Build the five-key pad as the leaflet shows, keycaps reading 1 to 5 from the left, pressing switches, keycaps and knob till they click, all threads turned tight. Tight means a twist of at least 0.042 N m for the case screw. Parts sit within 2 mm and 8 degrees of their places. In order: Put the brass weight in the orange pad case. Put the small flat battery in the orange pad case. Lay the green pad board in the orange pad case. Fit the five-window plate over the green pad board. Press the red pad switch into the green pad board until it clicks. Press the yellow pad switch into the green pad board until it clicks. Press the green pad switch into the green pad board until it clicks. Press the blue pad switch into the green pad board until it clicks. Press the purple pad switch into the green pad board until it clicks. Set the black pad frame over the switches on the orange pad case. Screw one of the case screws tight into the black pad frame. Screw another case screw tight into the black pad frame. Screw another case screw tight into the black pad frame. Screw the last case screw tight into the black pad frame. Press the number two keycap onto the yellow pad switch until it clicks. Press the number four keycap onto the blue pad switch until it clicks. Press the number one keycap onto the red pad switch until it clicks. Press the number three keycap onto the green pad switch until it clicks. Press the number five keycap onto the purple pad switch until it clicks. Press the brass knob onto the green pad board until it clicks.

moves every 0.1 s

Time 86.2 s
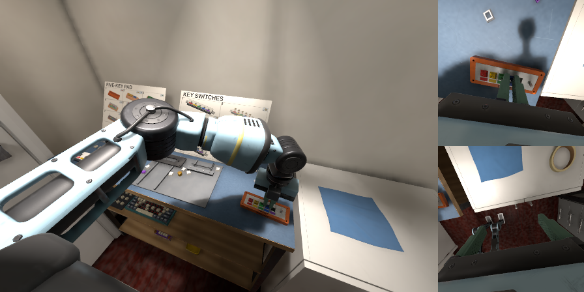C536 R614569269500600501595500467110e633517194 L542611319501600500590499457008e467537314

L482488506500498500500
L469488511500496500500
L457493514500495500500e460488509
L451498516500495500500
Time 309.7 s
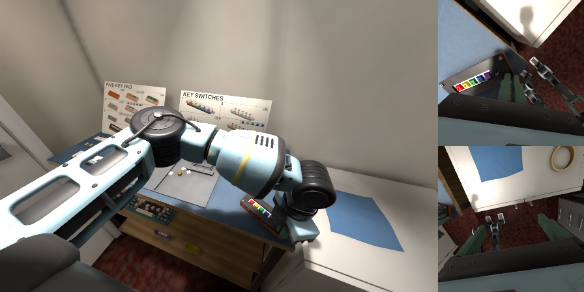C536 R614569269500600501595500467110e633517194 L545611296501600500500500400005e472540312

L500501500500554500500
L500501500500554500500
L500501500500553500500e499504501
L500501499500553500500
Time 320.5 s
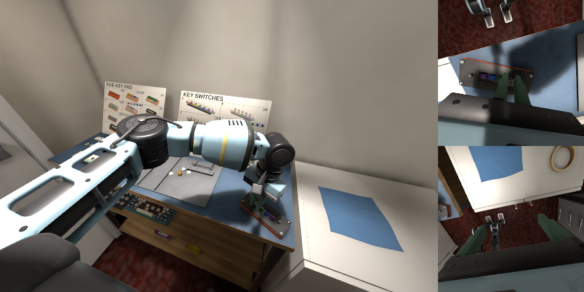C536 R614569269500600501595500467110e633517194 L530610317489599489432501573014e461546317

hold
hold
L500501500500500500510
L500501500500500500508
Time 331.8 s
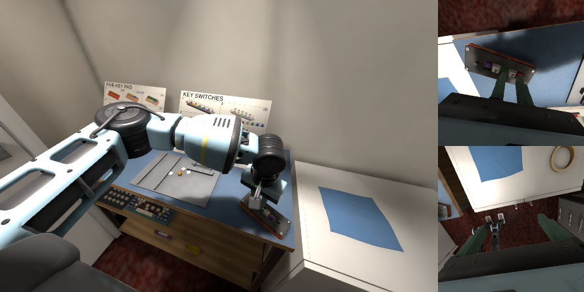C536 R614569269500600501595500467110e633517194 L530606320508599508421501561022e452540319

L454499527495479503500
L453500527495478503500e463500503
L454500526495477503500e464499501
L454500526495476502500e464500499
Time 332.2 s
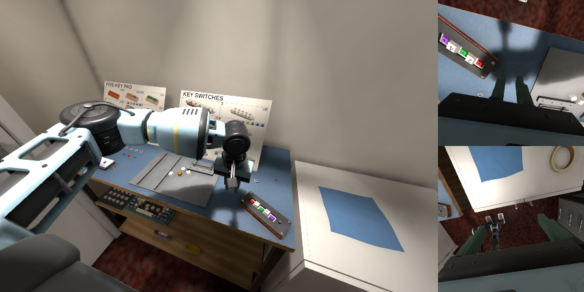C536 R614569269500600501595500467110e633517194 L510605332502600502405501530022e435540320

L454501527495476502500e464501497
L454501527494476501500e466502496
L455501526494477501500e468504495
L455500526495477500500e470503494
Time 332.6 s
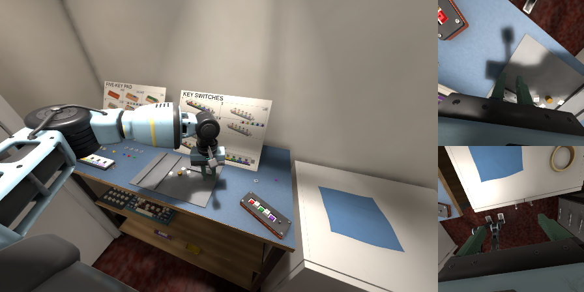C536 R614569269500600501595500467110e633517194 L489606343502600494400501494022e420541319

L455500527495478500500e470503492
L456501527495479499500e475503493
L464505522496484499500
L476510515498489500500
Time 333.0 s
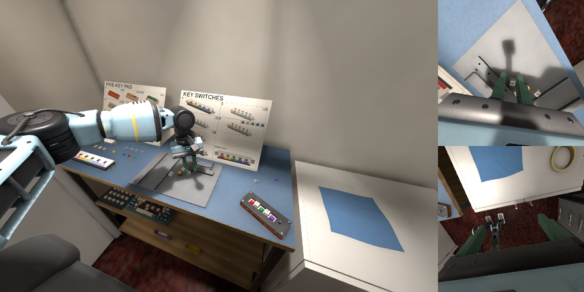C536 R614569269500600501595500467110e633517194 L472607354506599488406501466022e408542316

L488511507499494500500
L496506503
L499501501
hold
hold
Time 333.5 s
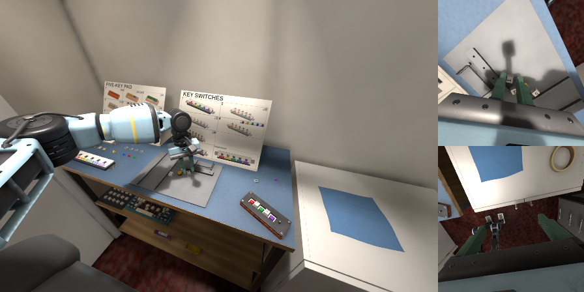C536 R614569269500600501595500467110e633517194 L470609355506599487407501463022e407544315

L500504500
L500509500
L500509500
L500506500
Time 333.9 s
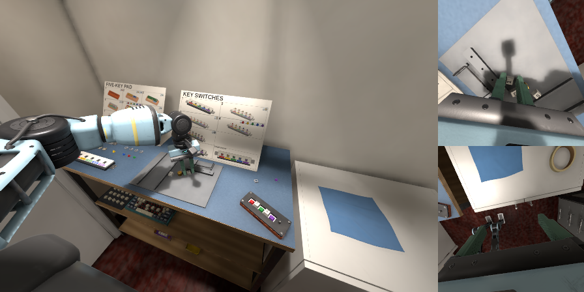C536 R614569269500600501595500467110e633516194 L470612355506599487407501463022e407545315

hold
hold
L501501500
hold
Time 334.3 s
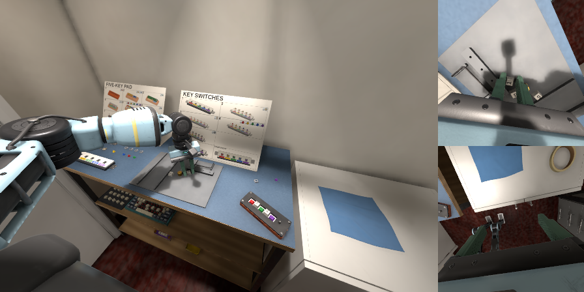C536 R614569269500600501595500467110e633517194 L470613355506599487407501463022e407546315

L500500500
hold
L500500500500500500496
L500500500
L500500500500500500496
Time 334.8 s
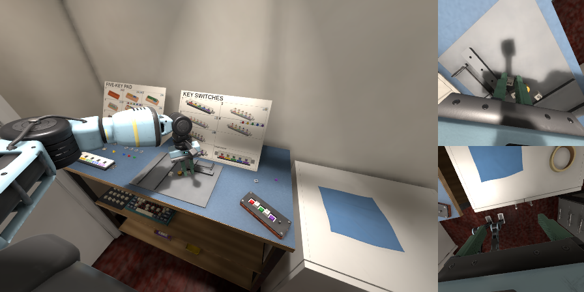C536 R614569269500600501595500467110e633517194 L470613355506599487407501463018e407546315

hold
L500500500500500500496
hold
L500496500500500500496
L500488500
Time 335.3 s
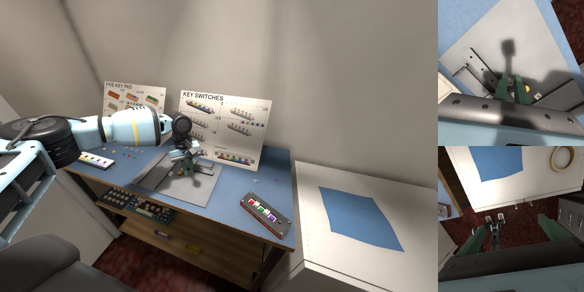C536 R614569269500600501595500467110e633517194 L470612355506599487407501463014e407546315

L505482497500499500500
L515481491500497500500
L528485484500495500500e512490504
L539493478500493500500e519492506
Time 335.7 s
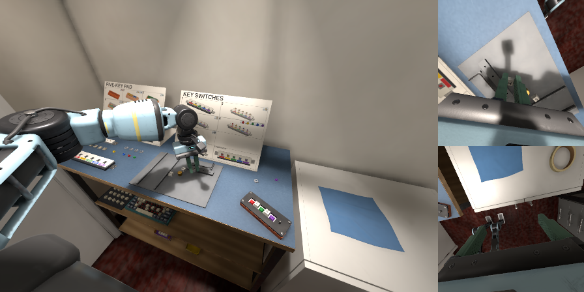C536 R614569269500600501595500467110e633517194 L479605350507599488409501458014e410542316

L545498475500492500500e526496508
L547500473499492500500e527498507
L546500473499491500500e531497507
L546500473500491500500
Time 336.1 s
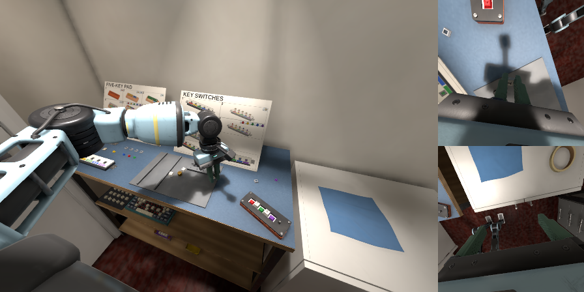C536 R614569269500600501595500467110e633516194 L499605339508599488416500446014e422540319

L546500474500491500500
L547500474500491499500
L546500474500492499500e536497501
L546501474500493500500e539496499
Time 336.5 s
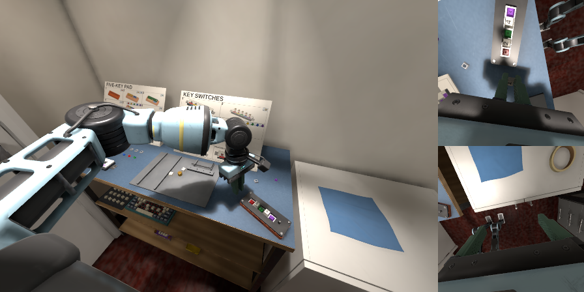C536 R614569269500600501595500467110e633517194 L520605327510599489423501436014e437541320

L540502478500494500500e535499498
L528506484500495500500
L516505491
L506503496
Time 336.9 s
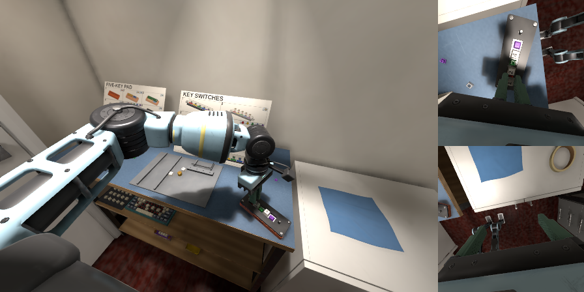C536 R614569269500600501595500467110e633517194 L531607320510599490427500432014e449541319

hold
hold
hold
L500500500499500499490
L500501500498500498500
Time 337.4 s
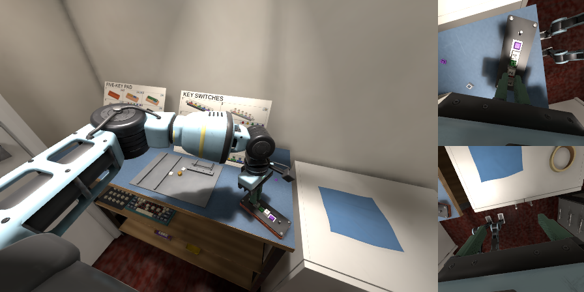C536 R614569269500600501595500467110e633517194 L531607320511599489427501432014e449541319

L500504501
L500506501
L500506500
L500506500
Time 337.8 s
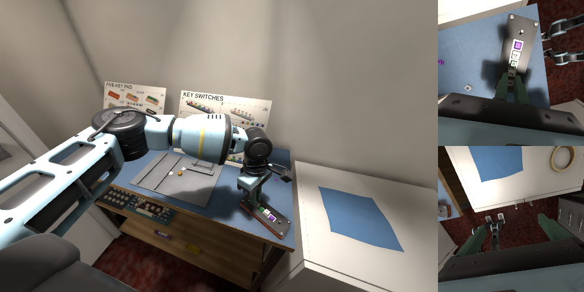C536 R614569269500600501595500467110e633517194 L531609321512599488427501432013e449543320

L500507500
L500508500
L500510500
L500513500
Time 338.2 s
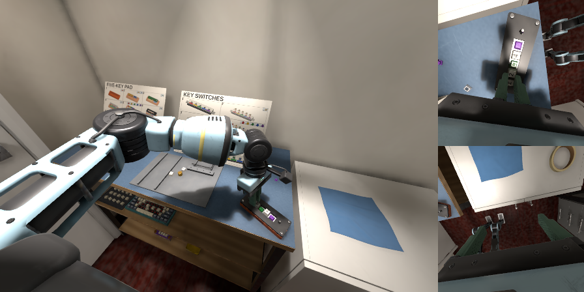C536 R614569269500600501595500467110e633517194 L531610321512599488427501431013e449544320

L500515500
L500518500
hold
L500517500
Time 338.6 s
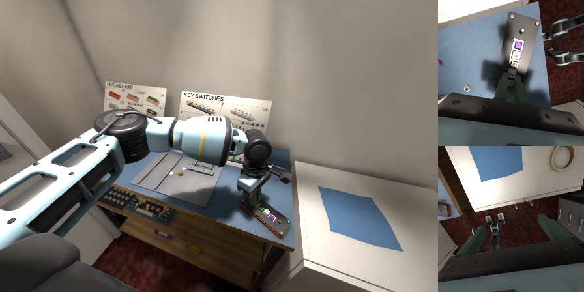C536 R614569269500600501595500467110e634517195 L531610321513599489427501431013e449544320

L500513500
L500508500
L500505500
L500502500e500497500
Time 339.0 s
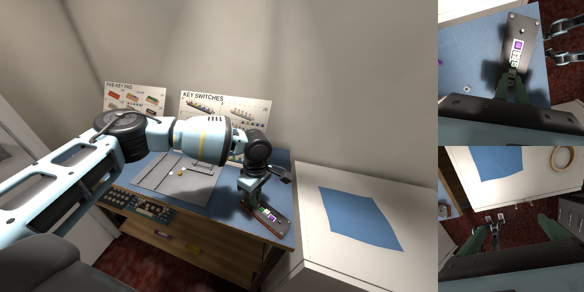C536 R614569269500600501595500467110e633517194 L531610321512599488427501431013e449544320

hold
hold
hold
hold
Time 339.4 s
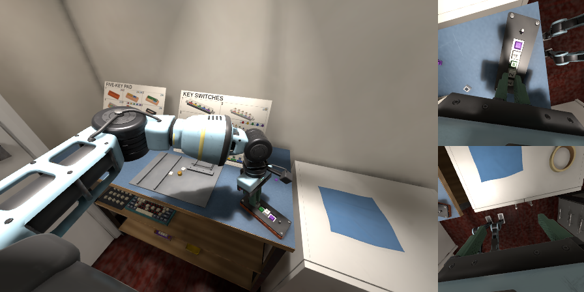C536 R614569269500600501595500467110e633517194 L531609321512599488427501431013e449543320

L500502500500500500510
L500502500500500500508
hold
hold
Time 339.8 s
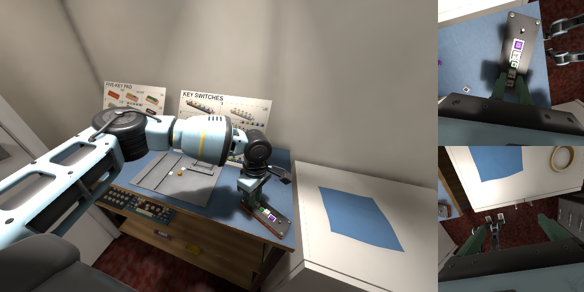C536 R614569269500600501595500467110e633517194 L531610320512599488427501431021e449543319

L500499500
L500496500
L498492501500498500500
L488490508501491501500
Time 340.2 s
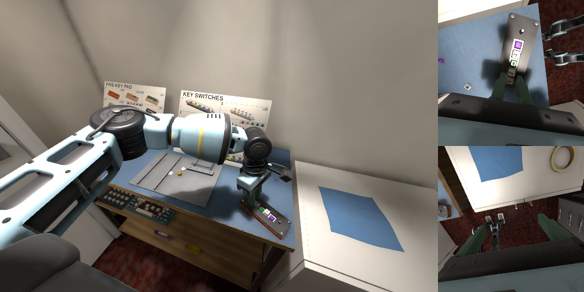C536 R614569269500600501595500467110e633516194 L530608321512599489429501429021e448542319

L475491515502483502500
L464496521502475503500
L458499526502470505500e468490500
L455500528502466506500e468489498
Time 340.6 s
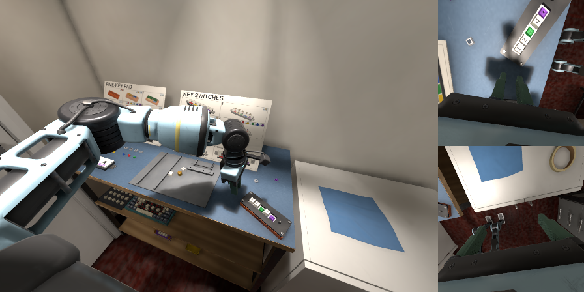C536 R614569269500600501595500467110e633516194 L513605331509599496463500407021e436538320

L455500527502464506500e471491497
L454500526501462506500e472492496
L454501526500462507500
L455500526499462507500
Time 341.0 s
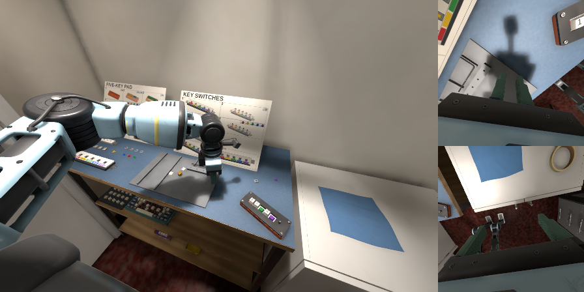C536 R614569269500600501595500467110e633517194 L493606343501600500519500402021e423535319

L454500526498462506500
L454500525497463505500e480498495
L455500524497465505500e483497495
L456500525497466505500
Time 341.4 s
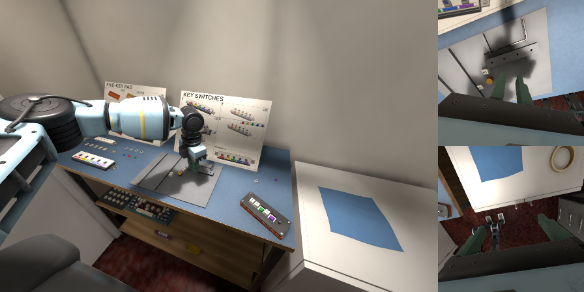C536 R614569269500600501595500467110e633516194 L473606354495600494569499428021e414534317

L459504522496470504500
L470507517497478502500
L482512510499487502500
L493508504500495501500
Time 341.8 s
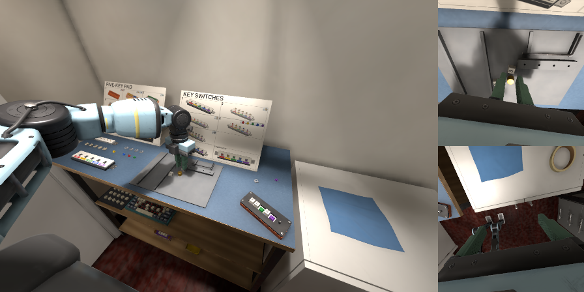C536 R614569269500600501595500467110e633517194 L462609361494599488587499451021e410538316

L499503501500499500500
hold
L500500500
L500500500
L500504500
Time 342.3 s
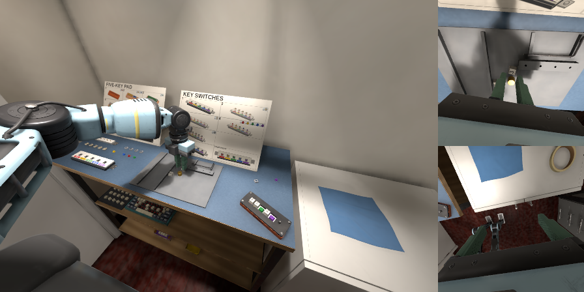C536 R614569269500600501595500467110e633517194 L461610361494599488587499451021e410538316

L500509500
L500509500
L500506500
L500503500
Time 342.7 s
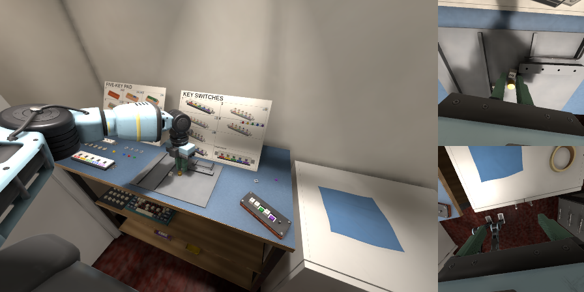C536 R614569269500600501595500467110e633517194 L461613361494599488587499451021e410540316

hold
hold
L501500500500500500496
hold
hold
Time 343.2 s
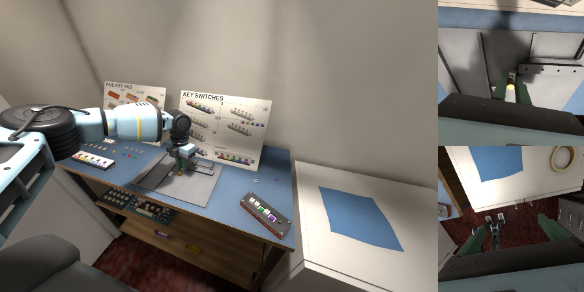C536 R614569269500600501595500467110e633517194 L462613361494599488587499451017e411540316

L500500499500500500496
hold
L499500500500500500496
hold
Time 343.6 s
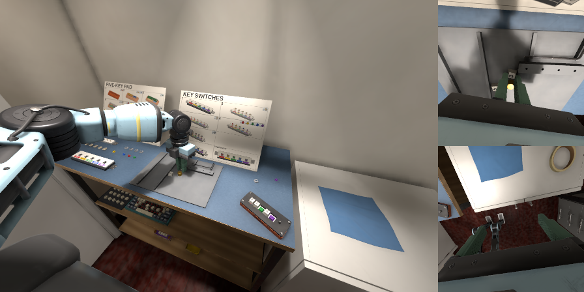C536 R614569269500600501595500467110e633517194 L461613361494599488587499451014e410540316

L500500500500500500496
L500499500
L500492500e501494500
L502484499500501500500e502489500
L509481495500507500500
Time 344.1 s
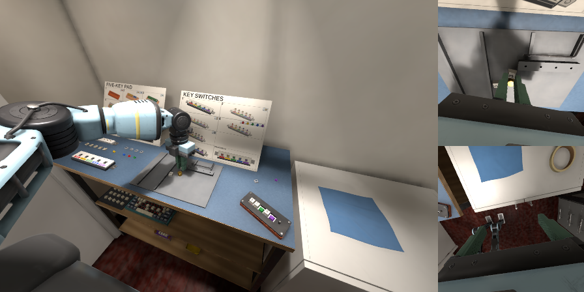C536 R614569269500600501595500467110e633517194 L462610361494599489587499450014e411538316

L517483489500515500500
L529488483500522500500
L537496477500526501500
L541500475500529500500e525495506
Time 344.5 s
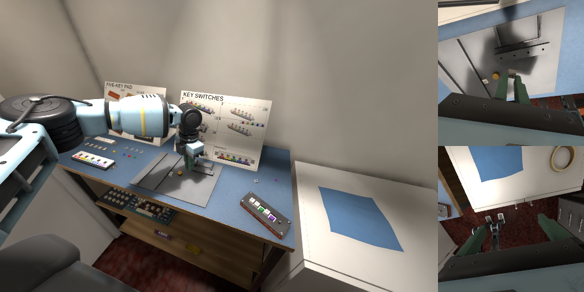C536 R614569269500600501595500467110e633517194 L473605353490599491568500426014e416535317

L542500475499531500500
L541500475499532500500
L541500475500533500500
L542500475500534499500e532498503
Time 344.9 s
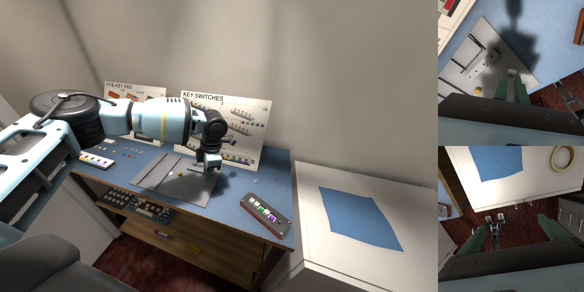C536 R614569269500600501595500467110e633517194 L492605342487599497524500403014e428534319

L542500475500534499500e532496501
L542500475500533499500
L542501475500532500500
L542501476500531500500
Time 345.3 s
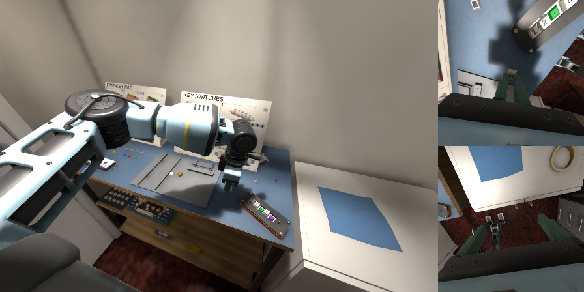C536 R614570269500600501595500467110e633517194 L511606331487599504473500404014e444534319

L542499476500531499500e536501496
L542500475500529499500e538498493
L540501476500526500500
L531503483500518499500
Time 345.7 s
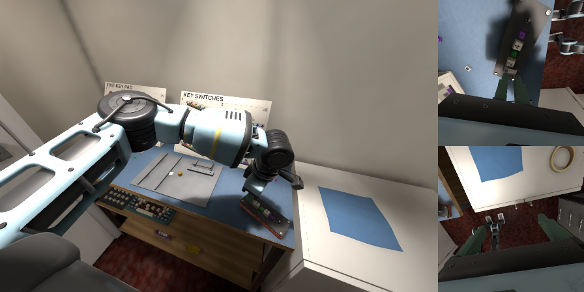C536 R614570270500600501595500467110e633517194 L529605320490599509434500425014e460534317

L519509488500510500500
L509504495500505500500
hold
hold
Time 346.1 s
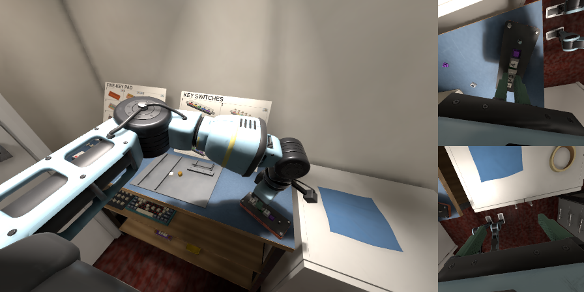C536 R614570269500600501595500467110e633517194 L534607317491599510427500432014e465536315

hold
L500500500499500498490
L500501500498500497500
L500503501
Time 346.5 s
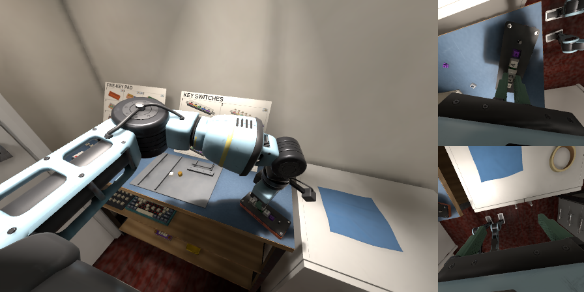C536 R614570269500600501595500467110e633517194 L534608317494599508427501432013e463537316

L500506500499500500500
L500507500
L500506500
L500506500
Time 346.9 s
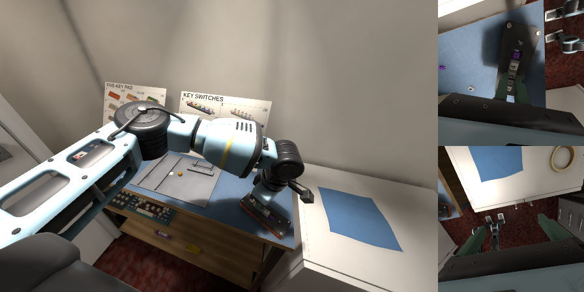C536 R614570269500600501595500467110e633517194 L534610317494600507427500432013e463539316

L500507500
L500510500
L500513500
L499515500
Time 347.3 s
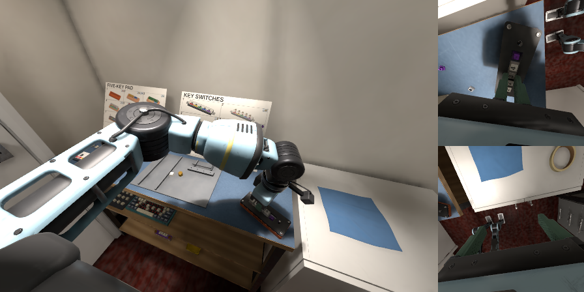C536 R614570270500600501595500467110e634517195 L535611317494599508427501432013e464540316

L499517501
L499518501
L499517501
L499512501
L498507501
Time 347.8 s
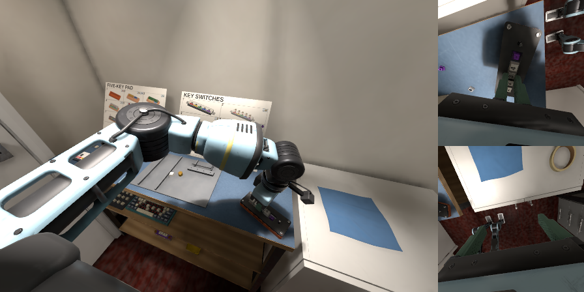C536 R614570269500600501595500467110e633517195 L535611317494600508427501432013e464540316

L499504501
L499502501
L499501501
Le500497500
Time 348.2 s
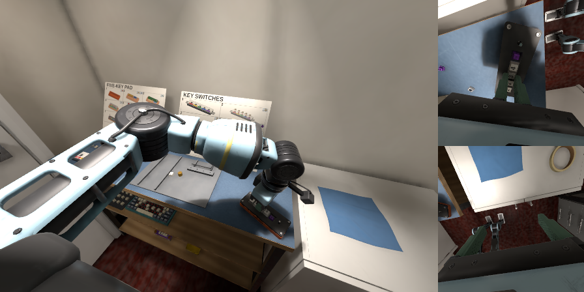C536 R614570269500600501595500467110e633517194 L535610317494600507427501432013e463539316

hold
hold
L499501501500500500510
L499501501500500500509
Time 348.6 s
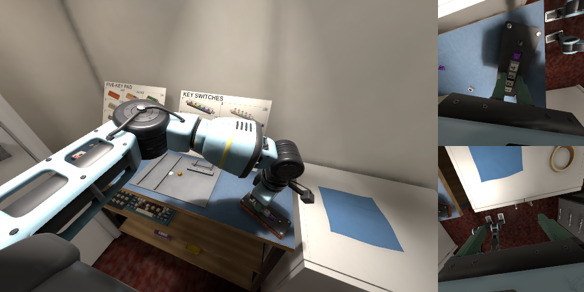C536 R614569269500600501595500467110e633517194 L534610317494600507427501432023e463538316

hold
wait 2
L500497500
L498493501500499500500
L487490506499497500500
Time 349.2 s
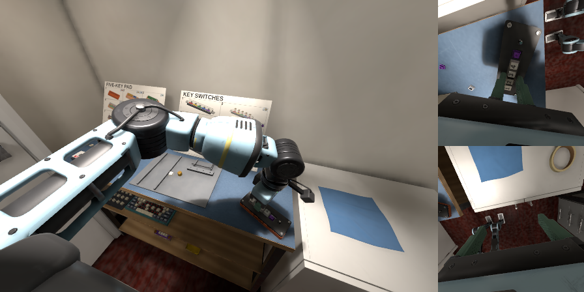C536 R614569269500600501595500467110e633517194 L534609317494600507427501431022e462537316

L475491511499495499500
L463495517498493498500e460493508
L455499521497491497500
L453500522497490497500
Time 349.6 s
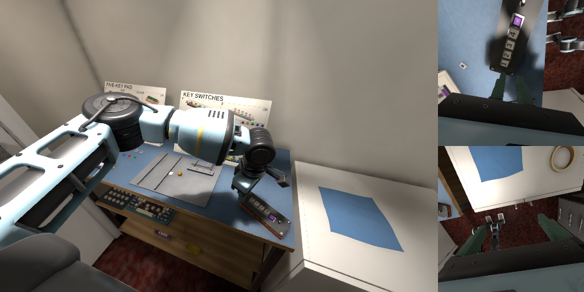C536 R614569269500600501595500467110e633517194 L519606324496600504435501424022e446535319

L454500521497489497500
L454500521498489497500e450500498
L454500521498489497500
L454500522498489497500
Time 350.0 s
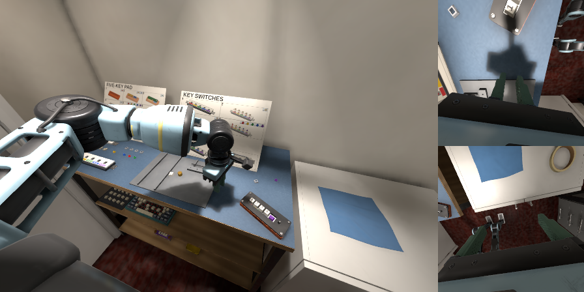C536 R614570269500600501595500467110e633517194 L499606334501600500448501414022e424537319

L454501522497488496500
L454500522498489496500e458502488
L454500522499489496500
L455500522499489497500
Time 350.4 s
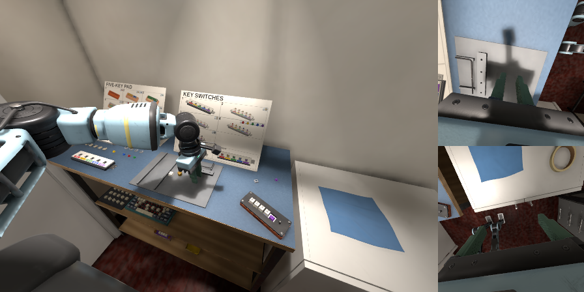C536 R614569269500600501595500467110e633517194 L478606343508600498464501407022e405538314

L454500523498489497500
L454501522499491497500
L457503521499492497500e475503485
L469508515499494498500
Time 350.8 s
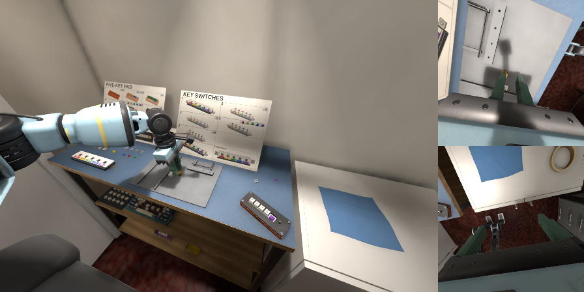C536 R614569269500600501595500467110e633517194 L458607353513599497478500402022e392541307

L483511509500496499500
L492509504
hold
hold
